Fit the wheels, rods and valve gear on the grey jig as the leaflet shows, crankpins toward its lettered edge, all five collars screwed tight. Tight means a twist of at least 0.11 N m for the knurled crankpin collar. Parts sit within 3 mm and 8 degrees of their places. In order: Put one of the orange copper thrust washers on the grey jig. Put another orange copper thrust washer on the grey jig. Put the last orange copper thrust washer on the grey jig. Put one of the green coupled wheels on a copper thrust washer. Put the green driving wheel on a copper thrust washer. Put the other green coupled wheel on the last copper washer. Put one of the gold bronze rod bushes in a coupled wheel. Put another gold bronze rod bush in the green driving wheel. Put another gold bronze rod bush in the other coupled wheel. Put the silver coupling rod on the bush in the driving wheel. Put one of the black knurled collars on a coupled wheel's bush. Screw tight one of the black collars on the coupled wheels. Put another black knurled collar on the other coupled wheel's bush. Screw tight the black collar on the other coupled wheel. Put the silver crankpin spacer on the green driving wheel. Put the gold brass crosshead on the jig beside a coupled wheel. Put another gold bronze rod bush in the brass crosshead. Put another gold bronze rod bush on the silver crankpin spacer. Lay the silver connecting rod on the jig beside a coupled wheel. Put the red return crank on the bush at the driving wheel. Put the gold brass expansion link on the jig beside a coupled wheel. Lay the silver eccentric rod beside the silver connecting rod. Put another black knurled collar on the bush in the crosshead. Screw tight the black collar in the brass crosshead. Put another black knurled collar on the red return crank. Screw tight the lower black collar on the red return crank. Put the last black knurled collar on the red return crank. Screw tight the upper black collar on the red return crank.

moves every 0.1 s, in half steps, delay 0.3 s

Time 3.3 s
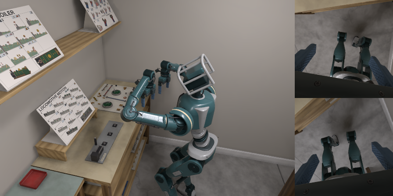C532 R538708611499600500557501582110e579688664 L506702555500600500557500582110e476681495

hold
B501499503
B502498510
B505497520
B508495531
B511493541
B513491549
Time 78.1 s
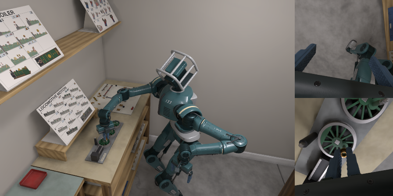C532 R433758525499600500585501552012e459711595 L555769456500600500429500570110e630706462

R500512500
R500510500
R500510500
R500510500
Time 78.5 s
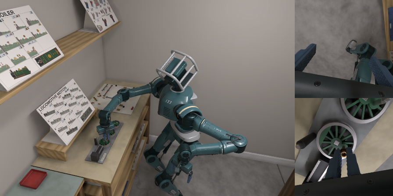C532 R433760525499600500585501552012e459712595 L555769456500600500429500570110e630706462

R500510500
R500512500
R500512500
R500510500
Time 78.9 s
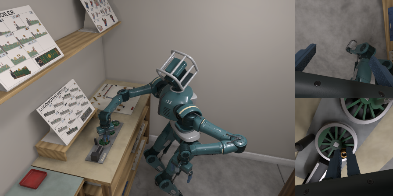C532 R433762524499600500585501552012e459712595 L555769456500600500429500570110e630706462

R500508500
R500506500
hold
hold
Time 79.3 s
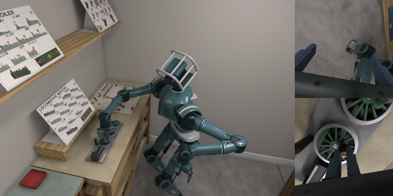C532 R433765524499600500585501552012e459714595 L555769456500600500429500570110e630706462

R500500500
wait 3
R500500500500500500514
R500500500500500500508
hold
hold
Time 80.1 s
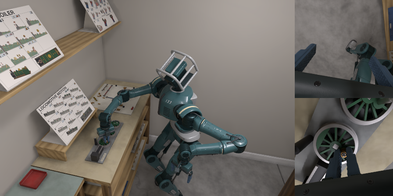C532 R433765524499600500585501552012e459714595 L555769456500600500429500570110e630706462

hold
hold
hold
hold
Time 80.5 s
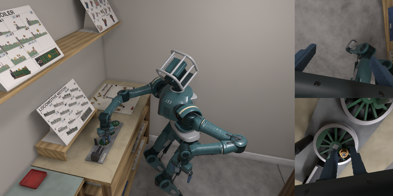C532 R433765524499600500585501552026e459714595 L555769456500600500429500570110e630706462

hold
R500480500
R499458504
R500432525
R500424554500500500506
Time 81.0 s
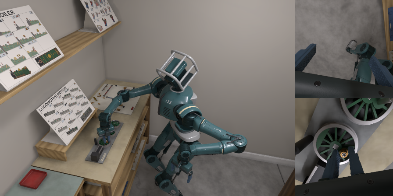C532 R433765524499600500585501552020e459713595 L555769456500600500429500570110e630706462

R500442591
R499472618
R500494631501500498500
R502500633
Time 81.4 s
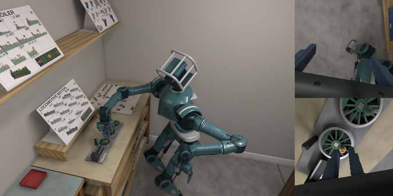C532 R433751532498600499585502552026e455707606 L555769456500600500429500570110e630706462

R502500633501498498500
R501500635
R501502635
R503502635
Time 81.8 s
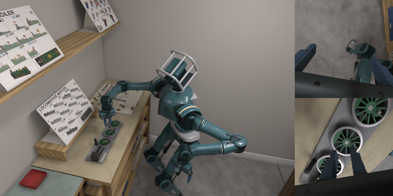C532 R432749559498600499585502552026e455709633 L555769456500600500429500570110e630706462

R502502633501498498500
R502500633
R502500631
R502500633502498499500
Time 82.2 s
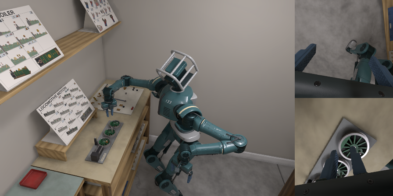C532 R432749587498600499585502553026e464709657 L555769456500600500429500570110e630706462

R500500632
R500500632
R502500633
R500500631500498500500
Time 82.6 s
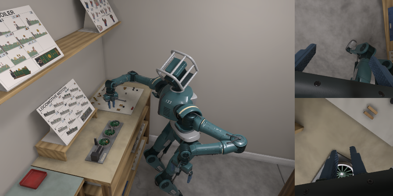C532 R432749614499600499584502554026e478708676 L555769456500600500429500570110e630706462

R500500631
R502500631
R502500633
R502500633
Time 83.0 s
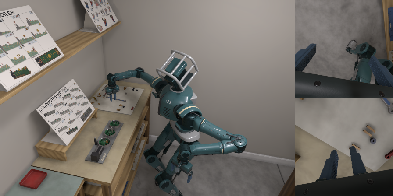C532 R431749642498600499583502555026e493706688 L555769456500600500429500570110e630706462

R500500631500498500500
R500500632
R500502632502498501500
R501510627
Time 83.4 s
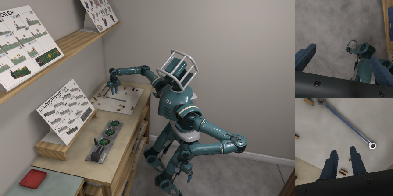C532 R431749666499600499583502555026e501704692 L555769456500600500429500570110e630706462

R503532606
R501556581
R500562548
R499554520
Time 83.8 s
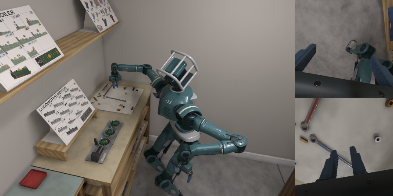C532 R431750697498600499583502556026e506702694 L555769456500600500429500571110e630706462

R499530504
hold
R501502498
hold
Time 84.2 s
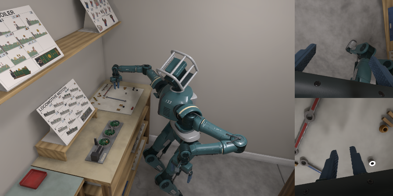C532 R430762705498600499583502556026e505703693 L555769456500600500429500570110e630706462

hold
B499496506
B498488516
B496479527
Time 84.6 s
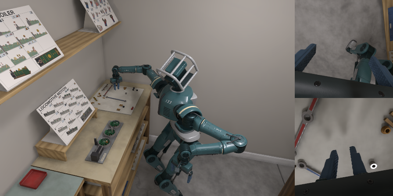C532 R430762705498600500583502556026e505703693 L555769456500600500429500570110e630706462

R499502502 B495473535
B494469541
B495468542
B495470540
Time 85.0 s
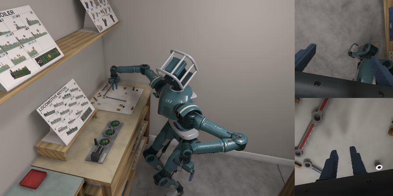C532 R422762703498600500580502560026e496703696 L560769462500600500425500567110e636706474

B496475534
B497482525
B498490514
hold
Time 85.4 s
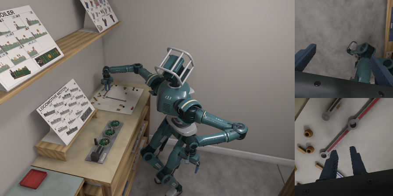C532 R407762699498600499573502569026e482703700 L570769473500600500419500558110e643706491

hold
hold
hold
hold
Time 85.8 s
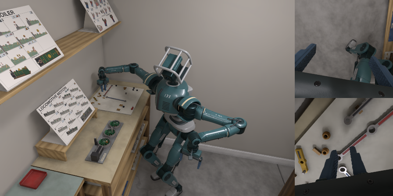C532 R400762697498600499569502572026e475703701 L574769479500600500416500554110e646706500

hold
R485486500
R469474500
R452478500
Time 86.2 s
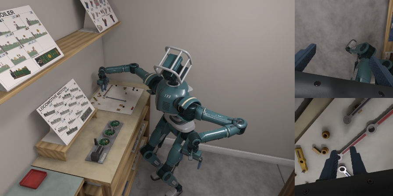C532 R400762697498600499569502572026e476703701 L574769479500600500416500554110e646706500

R446494500
R454510500
R471518500
R487518501
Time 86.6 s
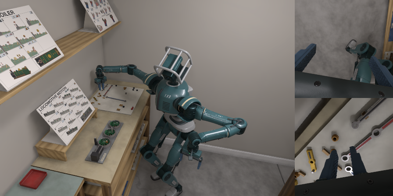C532 R393758697498600499569502572026e470705697 L574769479500600500416500554110e646706500

R496514499
R500508500
R500504500
hold
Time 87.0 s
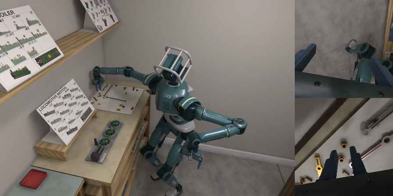C532 R388762697499600499569502572026e463708691 L574769479500600500416500554110e646706500

hold
hold
R501518502500498500500
R501536502
R501540502
